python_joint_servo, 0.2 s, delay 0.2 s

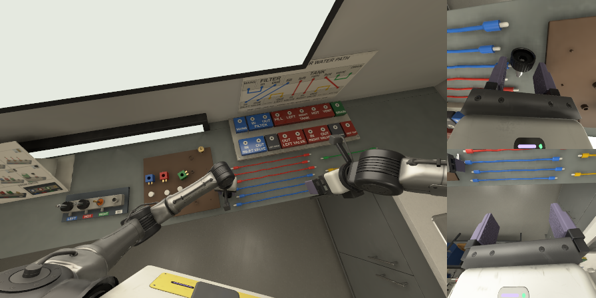R joints -46 139 18 135 84 -38 45, 370 -269 331, 7 5 -100, 52 -85 -1, 94. L joints 10 10 -46 96 29 -96 -126, 321 17 40, -20 -16 -97, -12 98 -14, 51. Torso joints 613. Base. Head 12 69. Camera 215 12 836, 36 8 -93, 21 -98 0
right.servo_j([-0.805, 2.418, 0.318, 2.357, 1.468, -0.655, 0.794])
right.gripper.move(0.094)
left.servo_j([0.172, 0.177, -0.808, 1.673, 0.505, -1.676, -2.192])
left.gripper.move(0.051)
torso.move(0.613)
base.move(0.000, 0.000, 0.000)
head.move(0.211, 1.199)

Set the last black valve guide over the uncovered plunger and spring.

left.servo_j([0.167, 0.173, -0.817, 1.644, 0.498, -1.645, -2.198])
